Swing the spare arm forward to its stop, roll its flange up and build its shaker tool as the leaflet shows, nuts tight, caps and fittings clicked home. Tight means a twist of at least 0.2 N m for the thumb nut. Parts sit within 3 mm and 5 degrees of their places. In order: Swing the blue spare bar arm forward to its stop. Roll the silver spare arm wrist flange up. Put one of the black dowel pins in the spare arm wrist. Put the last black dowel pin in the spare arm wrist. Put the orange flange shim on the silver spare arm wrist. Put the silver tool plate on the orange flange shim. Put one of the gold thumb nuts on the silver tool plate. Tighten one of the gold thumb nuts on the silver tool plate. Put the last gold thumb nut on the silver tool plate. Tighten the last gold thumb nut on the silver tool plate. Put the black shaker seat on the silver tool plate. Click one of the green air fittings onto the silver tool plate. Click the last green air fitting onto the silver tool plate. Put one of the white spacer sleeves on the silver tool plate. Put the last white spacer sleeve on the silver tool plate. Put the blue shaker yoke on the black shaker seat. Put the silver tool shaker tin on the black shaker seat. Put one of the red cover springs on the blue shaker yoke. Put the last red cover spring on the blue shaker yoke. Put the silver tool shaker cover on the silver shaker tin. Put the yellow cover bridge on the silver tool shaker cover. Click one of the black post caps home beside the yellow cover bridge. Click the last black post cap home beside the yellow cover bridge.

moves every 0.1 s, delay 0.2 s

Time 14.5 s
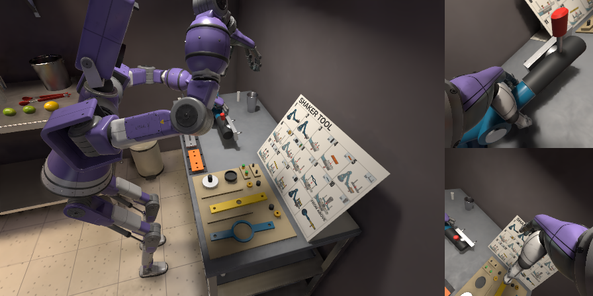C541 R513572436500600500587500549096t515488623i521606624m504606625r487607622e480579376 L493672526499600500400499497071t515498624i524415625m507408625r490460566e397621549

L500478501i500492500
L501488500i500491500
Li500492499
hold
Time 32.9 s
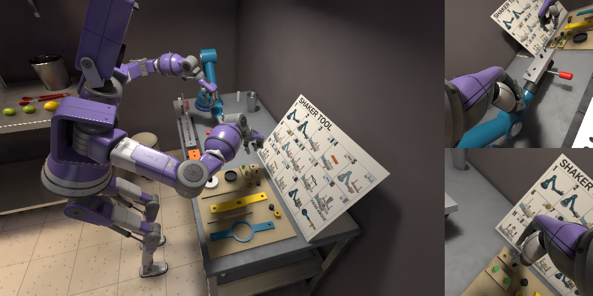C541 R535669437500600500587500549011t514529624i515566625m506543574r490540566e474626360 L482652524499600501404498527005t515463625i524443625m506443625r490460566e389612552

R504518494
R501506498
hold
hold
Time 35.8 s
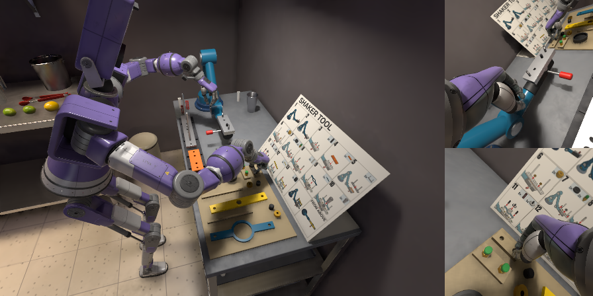C541 R538688431500600500587500549000t515536624i516556625m506544568r490540560e471633360 L482652524498600501404498527005t515463625i524443625m506443625r490460566e389612552

R492468517
R487467529e509488513
R483467537m500500497r500501499
R482466539
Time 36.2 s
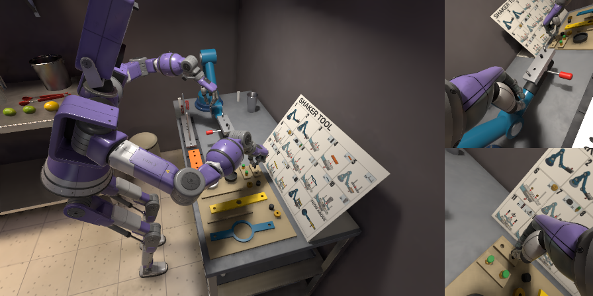C541 R535677438500600500587500549000t515536624i516556625m506544566r490541557e473630362 L482652524498600501404498527005t515463625i524443625m506443625r490460566e389612552

R482467538
R482468538m500501499r500501499
R481471539
R479473541e507486534
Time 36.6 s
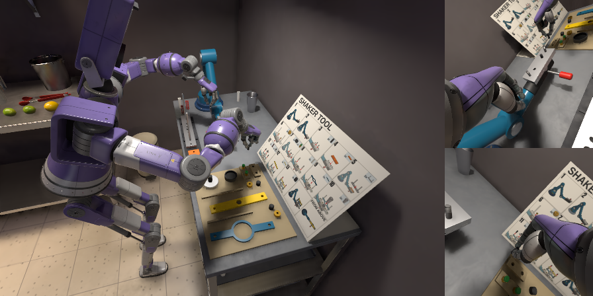C541 R528663455500600500587500548000t515536624i516556625m506544563r490542556e477625373 L482652524498600501404498527005t515463625i524443625m506443625r490460566e389612552

R478478542e505486535
R476481543
R475485544
R474488544
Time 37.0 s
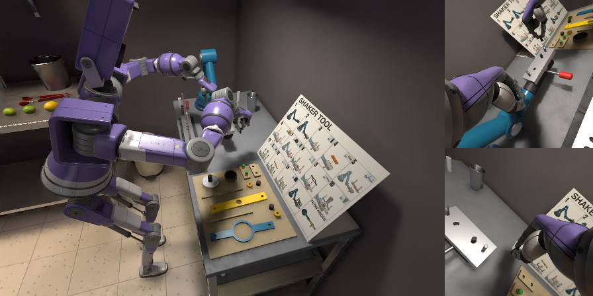C541 R518653473500600500587500549000t515536624i516556625m506545563r490543556e479620389 L482652524498600501404498527005t515463625i524443625m506443625r490460566e389612552

R472492544
R470496544
R474503537e491493532
R482511525e495491520
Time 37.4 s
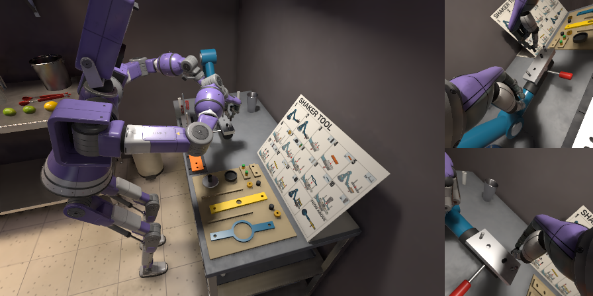C541 R506649492500600500587500549000t515536624i516556625m506545563r490543556e476618406 L482652524498600501404498527005t515463625i524443625m506443625r490460566e389612552

R491512514e497495510
R497507505
hold
hold
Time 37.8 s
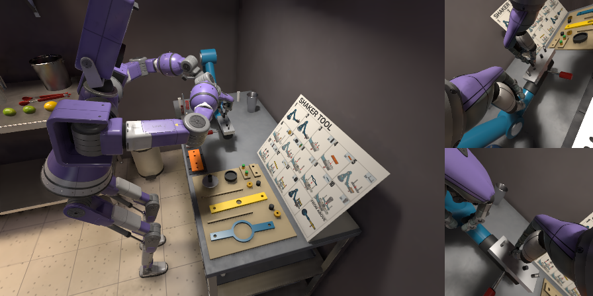C541 R501653499500600500587500549000t515536624i516556625m506545563r490543556e475616412 L482652524498600501404498527005t515463625i524443625m506443625r490460566e389612552

hold
R500502500
R501504501e501496500
R501507501e502494500
R501508500e502496499
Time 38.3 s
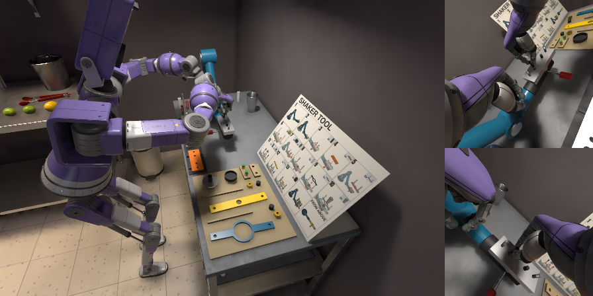C541 R501654499500600500587500549000t515536624i516556625m506545563r490543556e475615412 L482652524498600501404498527005t515463625i524443625m506443625r490460566e389612552

R500510500e501498499
R500509500e501498499
R500509500e501498499
R500509500e501497499
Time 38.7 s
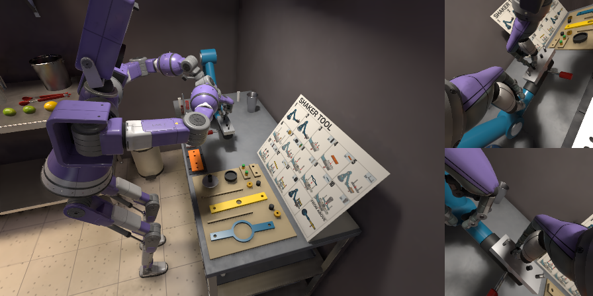C541 R502657500500600500587500549000t515536624i516556625m506545563r490543556e475614412 L482652524499600501404498527005t515463625i524443625m506443625r490460566e389612552

R500505500e500498500
hold
hold
hold
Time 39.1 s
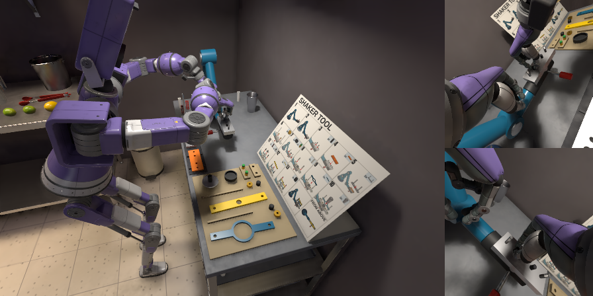C541 R502660499500600500587500549000t515536624i516556625m506545563r490543556e475613411 L481652524499600501404498527005t515463625i524443625m506443625r490460566e389612552

Rt501506499i501494498 Lt500503500i500497500m500497500
Rt500502499i500498499 Lt500508500i500492500m500492500
Rt500499500i500501500e501496500 Lt500514500i500487500m500486500
Rt500499500i500502500 Lt500517500i500483500m500483500
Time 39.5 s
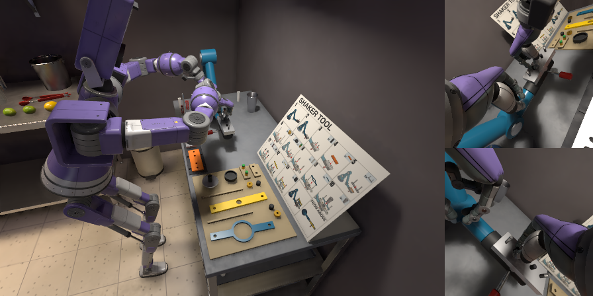C541 R502660499500600500587500549000t515535624i516556625m506545563r490543556e475613411 L481652524498600501404498527010t515465625i524441625m506441625r490460566e389612552

Rt500498500i500502500 Lt500518500i500482500m500482500
Rt500498500i499503500 Lt500518500i500482500m500482500
Rt501494500i499508500m500500502r500499502 Lt500516500i500484500m500485500
Rt501493500i499510500m500501504r500499505 Li500490500
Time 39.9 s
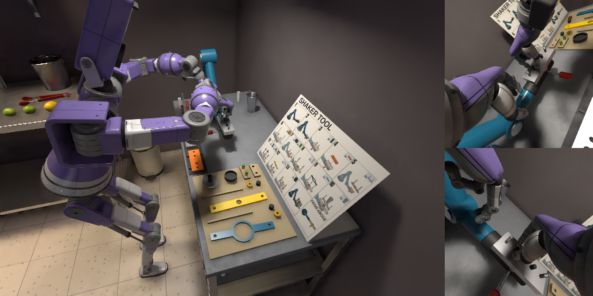C541 R502660499500600500587500549003t514533624i516557625m506545563r490543556e476612411 L481652524498600501404498527052t515486625i524420625m507419625r490460566e389612552

Rt501492500i499511500m500499506r500499505
Rt500494500m500497506r500499505
Rt500496500i499505500m500498505r500499505
Rt500501500m500500505r500499505
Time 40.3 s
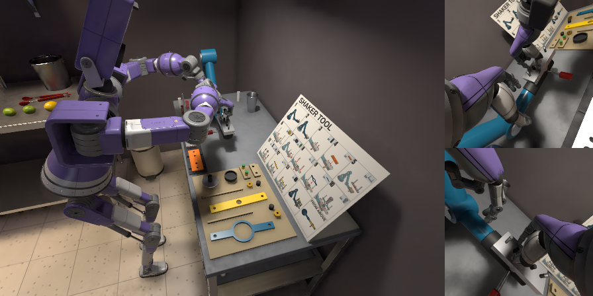C541 R502660499500600500587500549015t515525624i515568625m506544569r490541561e476612411 L482652524498600501404498527071t515496625i524410625m507410625r490460566e389612552

R500498499t500507499i500496499m500501503r500499502e502493499 L500500497500499500500
R500486494t500511499i501491499m500501498r500500497e505487494 L499501484500497500500
R500473486500501500500m500500497r500500497e507485487 L498502469500494500500
R499467473500502500500m500500497r500500497e510484476 L497502456500492500500
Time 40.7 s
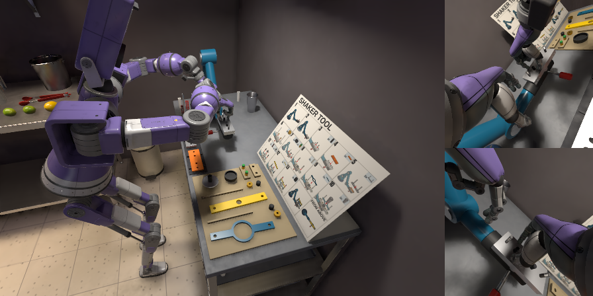C541 R501658499500600500587500549010t515530623i515566624m507544572r490540564e477610410 L481652522498600501403498525072t515497625i524410625m507410625r490460566e389613552

R499467463500502500500t500495501i500505501m500500504r500500504e512483467 L496503450500491500500
R499468459500502501500i499504501m500499504 L495505448500491500500
R498467458499503501500 L494507448499490499500
R498467459m499500501 L492510450499490499500
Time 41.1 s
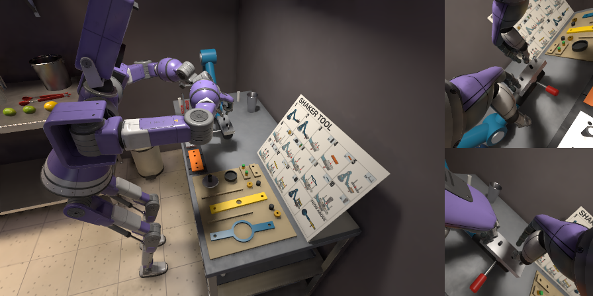C541 R501644485500600501589499546009t515531624i516565625m507543573r490540565e481603397 L479654501499600501401498513072t515497625i524410625m507410625r490460566e397618550

R498466459499502500500 L489514451500490500500
R498467458500502500500e501482464 L487518452500490500500
R499468459500502501500 L485521453500490500500
R499473466499502501500 L484523456500490500500
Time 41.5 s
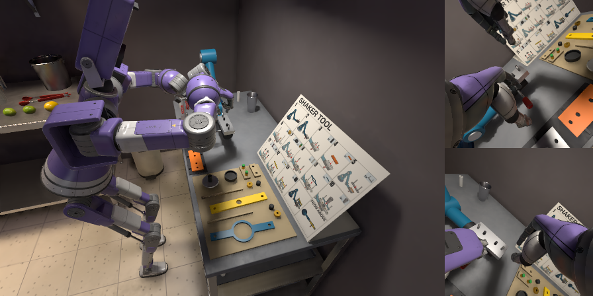C541 R500630467501600501590499543011t515529624i515565625m506543574r490540566e483597382 L475659481500600500400500498072t515497625i524410625m507410625r490460566e410628542

R499479473 L484527457500490500500
R499489486 L485528460500490500500
R500495495 L485530461500490500500e517530463
L489530473500493500500e508522474
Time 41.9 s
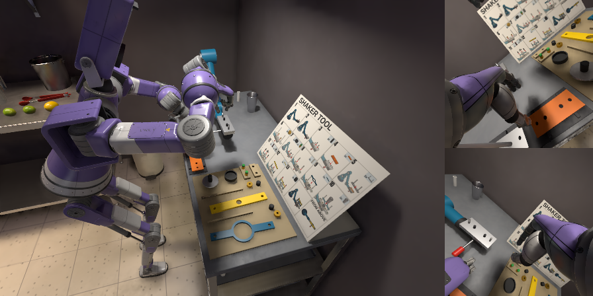C541 R499621456500600500591500541011t515529624i515565625m506543574r490540566e482592372 L468670462500600500402500483072t515497625i524410625m507410625r490460566e420642527

L494526487
L497517495500499501500
hold
L501501500500500500500
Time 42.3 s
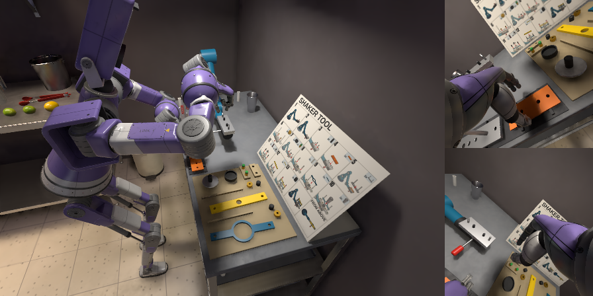C541 R499621456500600500591500542011t515529624i515565625m506543574r490540566e482592372 L465680455500600500403500476072t515497625i524410625m507410625r490460566e421649520

hold
L500501500
L500509500
L500517500
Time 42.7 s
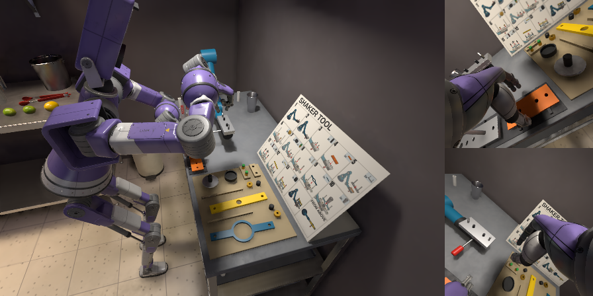C541 R499621456500600500591500541011t515529624i515565625m506543574r490540566e482592372 L465681455500600500403500476072t515497625i524410625m507410625r490460566e421649520

L500519501
L500517501
L500516500
L500514500
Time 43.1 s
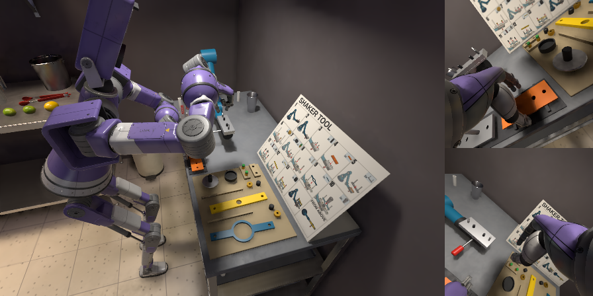C541 R499621456500600500591500542011t515529624i515565625m506543574r490540566e482592372 L465688455500600500403500476072t515497625i524410625m507410625r490460566e418651520

L500508500
hold
hold
hold
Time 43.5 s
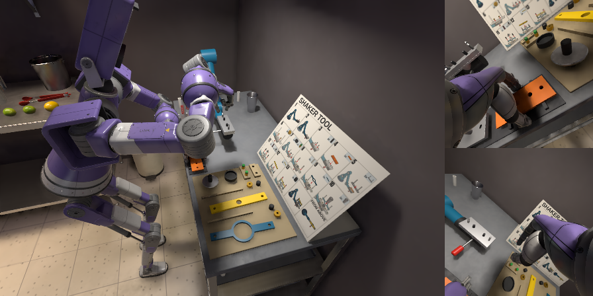C541 R499621456500600500591500542011t515529624i515565625m506543574r490540566e482592372 L465692455500600500403500476072t515497625i524410625m507410625r490460566e416652520

Lt500496500i500505500m500505500
hold
Li500505500m500505500
Lt500497500i500505500m500505500
Lt500497500i500505500m500505500
Lt500497500i500505500m500505500
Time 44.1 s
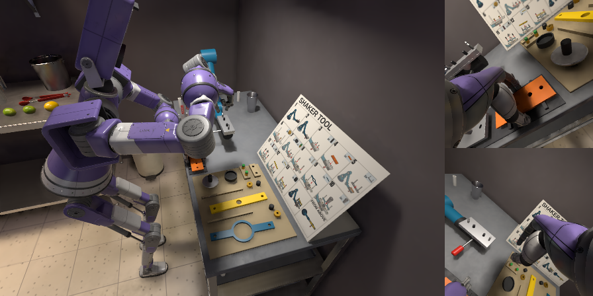C541 R499621456500600500591500542011t515529624i515565625m506543574r490540566e482592372 L465692455500600500403500476063t515493625i524415625m506415625r490460566e416652520

Lt500497500i500505500m500505500
Lt500496500i500505500m500505500
Li500505500m500505500
Li500501500m500502500
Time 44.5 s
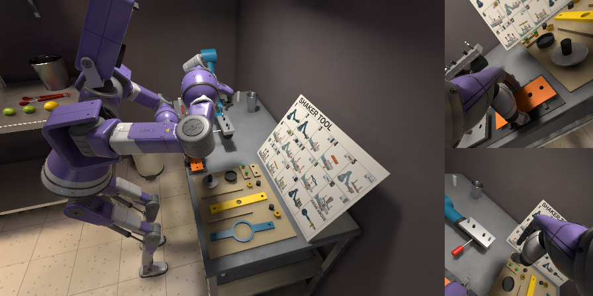C541 R499621456500600500591500542011t515529624i515565625m506543574r490540566e482592372 L465692455500600500403500476055t515490625i524421625m506421625r490460566e416652520

Lt501487499i499505500m500505499r500500498
Lt501478497i499509498m500509497r500500497
Lt502476496i499511498m499510497
Lt501475496i499513498m499513497r500500497
Lr500500497
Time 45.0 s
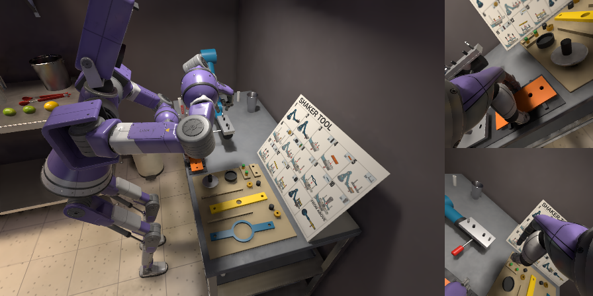C541 R499621456500600500591500542011t515529624i515565625m506543574r490540566e482592372 L465692455500600500403500476051t515488624i523423625m507423625r490460564e416652520

Lm500513497
Li499513498r500500497
hold
Lr500499497
hold
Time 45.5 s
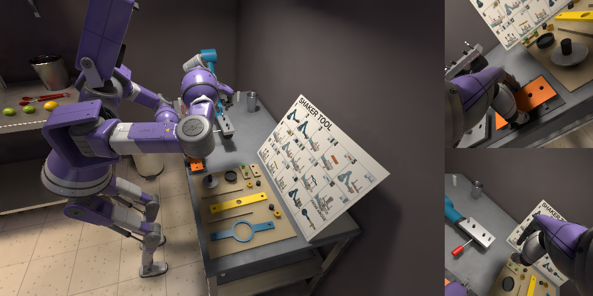C541 R499621456500600500591500542011t515529624i515565625m506543574r490540566e482592372 L465692455500600500403500476051t515488624i523423625m506423625r490460560e416652520

hold
L501485503r500499498e505492504
L502470508e508486508
L504461517e507481514
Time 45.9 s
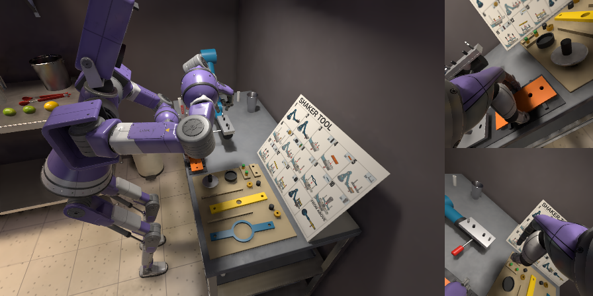C541 R499621456500600500591500542011t515529624i515565625m506543574r490540566e482592372 L465690455500600500403500476051t515488624i524423625m506423625r490459557e417651521

L506460525500500500500e503479519
L510459529e501476521
L513461530e501474521
L520466530
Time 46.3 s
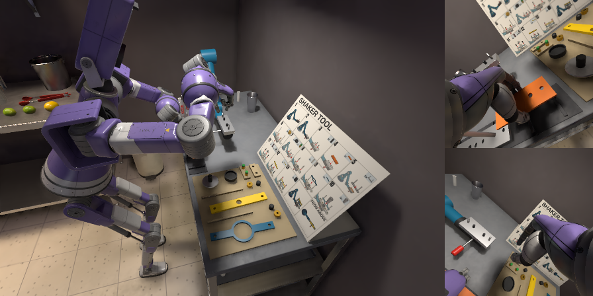C541 R499621456500600500591500542011t515529624i515565625m506543574r490540566e482592372 L468673465500600500403500476050t515488624i524423625m506423625r490458556e419642528

L528469530
L533473530
L534476530
L535476530500499500500
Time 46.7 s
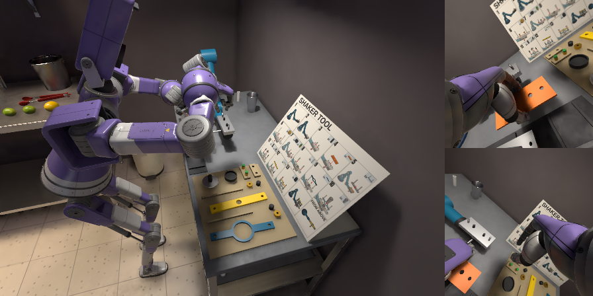C541 R499621456500600500591500541011t515529624i515565625m506543574r490540566e482593372 L479659477500600500403500476050t515488624i524423625m506423625r490458556e419632535

L535477529
L538479527e509483501
L537485524
L528499514
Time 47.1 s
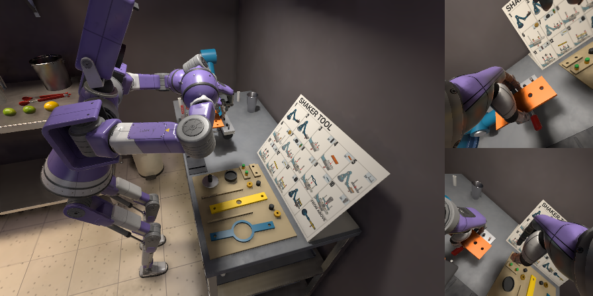C541 R499621456500600500591500542011t515529624i515565625m506543574r490540566e482592372 L494650489499600499403499475050t515488624i524423625m506423625r490458556e422625536

L517513504
L509513500
L503506500
hold
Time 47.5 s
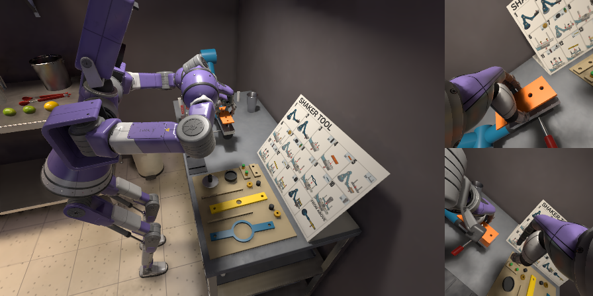C541 R499621456500600500591500541011t515529624i515565625m506543574r490540566e482592372 L503652493499600500403499475050t515488624i524423625m506423625r490458556e424625534

hold
L500502500
L501504500
L501507500
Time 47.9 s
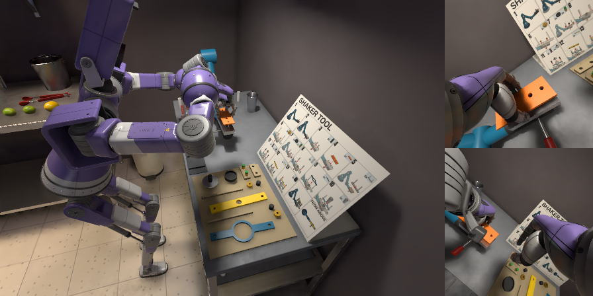C541 R499621456500600500591500542011t515529624i515565625m506543574r490540566e482592372 L503652493500600500403500475050t515488624i524423625m506423625r490458556e424626534

L501508499
L500508499
L500507500
hold
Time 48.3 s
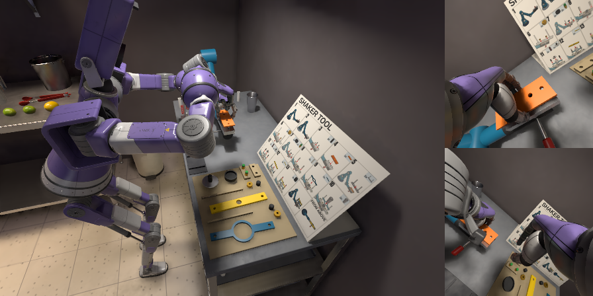C541 R499621456500600500591500541011t515529624i515565625m506543574r490540566e482592372 L504655493500600500403500475050t515488624i524423625m506423625r490458556e424627534

hold
L500500500
hold
L500501500
L500504500
L500507500
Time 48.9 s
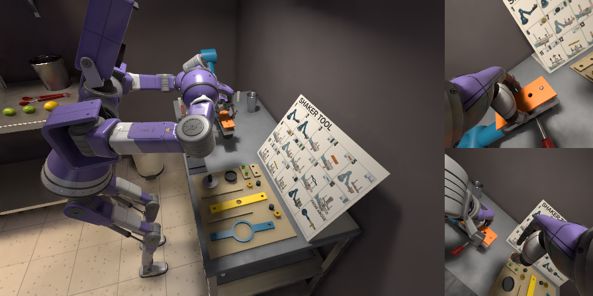C541 R499621456500600500591500541011t515529624i515565625m506543574r490540566e482592372 L504657493500600500403500475050t515488624i524423625m506423625r490458556e423628534

L500508500
L500508500
L500508500
L500508500
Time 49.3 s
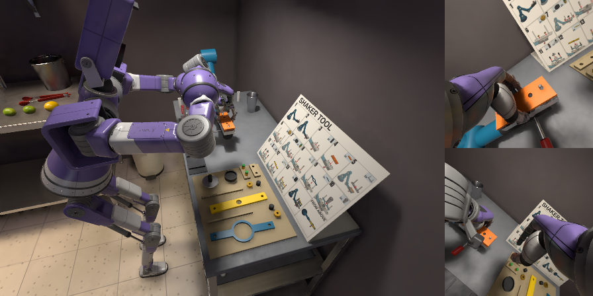C541 R499621456500600500591500541011t515529624i515565625m506543574r490540566e482592372 L504660493500600500403500475050t515488624i524423625m506423625r490458556e423629534

L500505500
hold
hold
L500500500
hold
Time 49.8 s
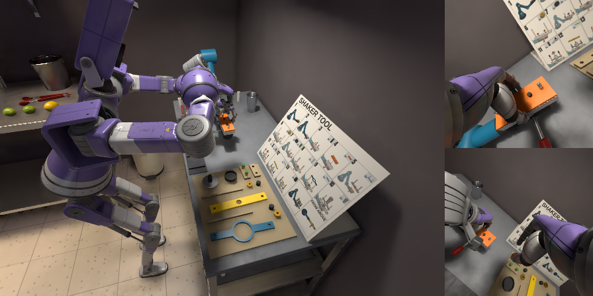C541 R499621456500600500591500542011t515529624i515565625m506543574r490540566e482592372 L504662493500600500403500475050t515488624i524423625m506423625r490458556e422630534

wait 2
R504500484 L500502500t501485498i500508499m500508498r500499500
R508500469 Lt500497500i500501500m500501500r500499500
R510500464501501500500 L499502499t500501500i500499500m500499500r500501500
R508500469 Lt500501500i500498500m500498500r500501500
R504501483 Lt500502500i500498500m500498500
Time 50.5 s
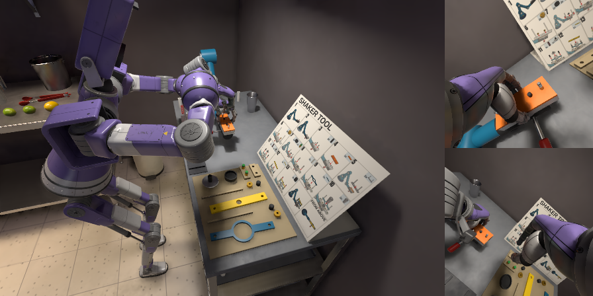C541 R501621447500600500591500541011t515529624i515565625m506543574r490540566e480594362 L504662493500600500403500475052t515489624i524422626m507422626r490457556e422630534

L499499501t500502500i500498500m500498500
R500500500 L495487503t500506500i500491500m500491500r500501503
L489474507t500507500i500488500m500487500r500501505
L477472514t500505500m500490500r500502506
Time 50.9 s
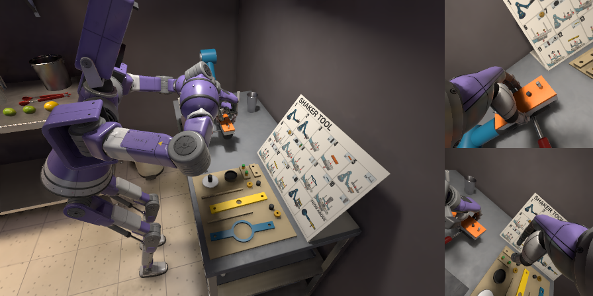C541 R503621441500600501591500541011t515529624i515565625m506543574r490540566e479595358 L503662493500600500403500475058t514491624i524419626m507419626r490458556e422629534

L465478520500501500500i500497500m500496500r500501506
L457487524m500501500r500500505
L454496524
L454505521
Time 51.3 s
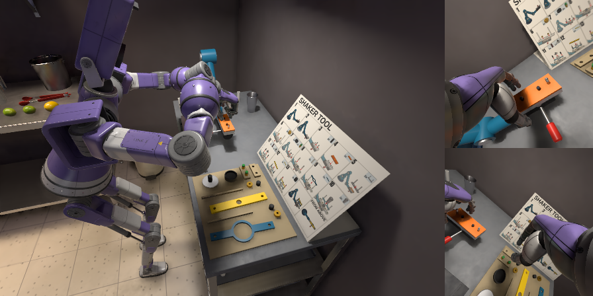C541 R503621441500600501591500541011t515529624i515565625m506543574r490540566e479595358 L492651500501600500403501476074t514497624i524409626m507408626r490460563e410624543

L454511520r500500501e444479520
L454515519
L455518518
L459525516
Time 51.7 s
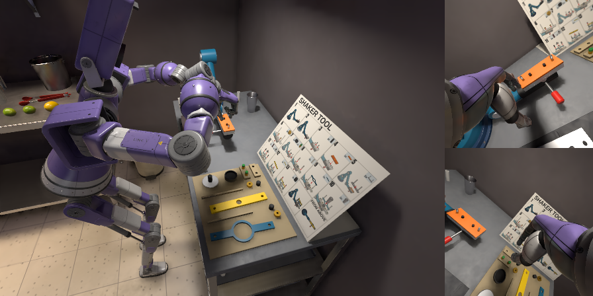C541 R503621441500600501591500541011t515529624i515565625m506543574r490540566e479595358 L472654509501600500403501476073t514497624i524409626m507409626r490460566e387616552

L463532513500501501500
L467538510
L471540509
L481536505
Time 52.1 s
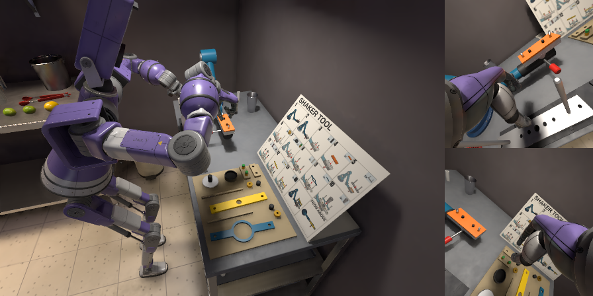C541 R503621441500600500591500541011t515529624i515565625m506543574r490540566e479595358 L455665515500600500403500477073t514497624i524409626m507409626r490460566e369604553

L491530503
L497518501
L499506501500500500500
L500500500
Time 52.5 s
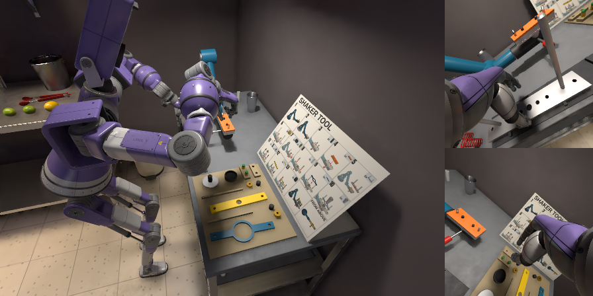C541 R503621441500600500591500541011t515529624i515565625m506543574r490540566e479595358 L448680517500600500403500477073t514497624i524409626m507409626r490460566e367603553

hold
L500501500
L501509500
L501517500
L500519500
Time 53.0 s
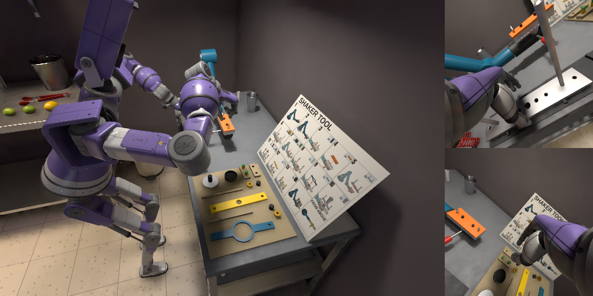C541 R503621441500600500591500541011t515529624i515565625m506543574r490540566e479595358 L448680517500600500403500477073t514497624i524409626m507409626r490460566e367604553

L500517500
L500515500
L500513500
L500508500
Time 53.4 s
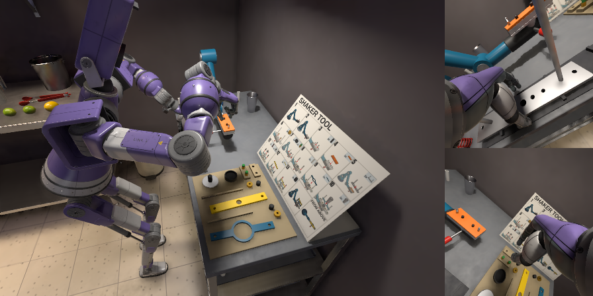C541 R503621441500600500591500541011t515529624i515565625m506543574r490540566e479595358 L449688517500600500403500477073t514497624i524409626m507409626r490460566e369609552

hold
hold
hold
Lt501495500i500504500m500505500
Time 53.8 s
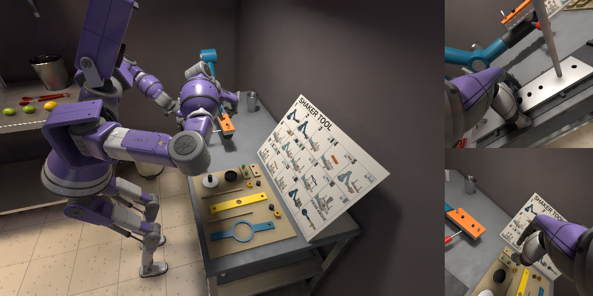C541 R503621441500600500591500541011t515529624i515565625m506543574r490540566e479595358 L449691517500600500403500477073t514497624i524409626m507409626r490460566e369610552

hold
Lm500505500
Lt500496500i500504500m500505500
Lt500496500i500504500m500505500
Lt500496500i500504500m500506500
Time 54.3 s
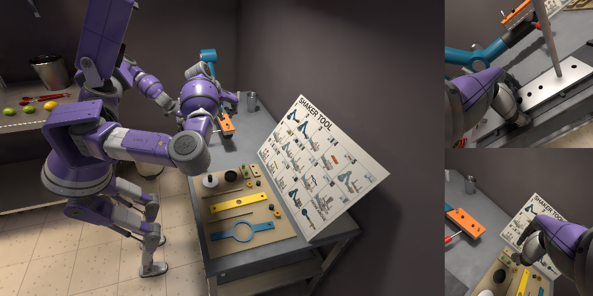C541 R503621441500600500591500541011t515529624i515565625m506543574r490540566e479595358 L449691517500600500403500477063t515492624i524414626m507415626r490460566e369610552

Lt500496500i500504500m500506500
Lt500496500i500505500m500501500
Lt500496500m500500499
Lt500501500i500500499m500502499
Lt501488499i499506499m499509498r500500499
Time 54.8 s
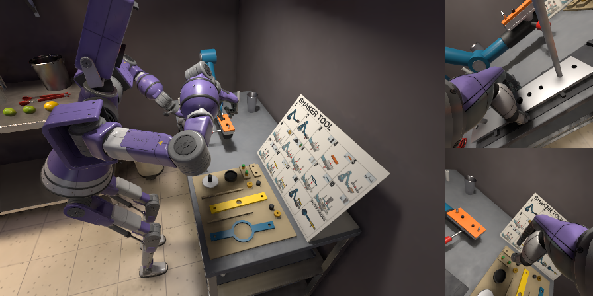C541 R503621441500600500591500541011t515529624i515565625m506543574r490540566e479595358 L449691517500600500403500477054t515488625i524419625m507419625r490460566e369610552

Lt502474495i499513498m499515496r500500497
Lt503464491i498518498m499519495
Li499517497r500500497
Lt503464491i499519497m500520495r500500497
hold
Lt503464490r500500497
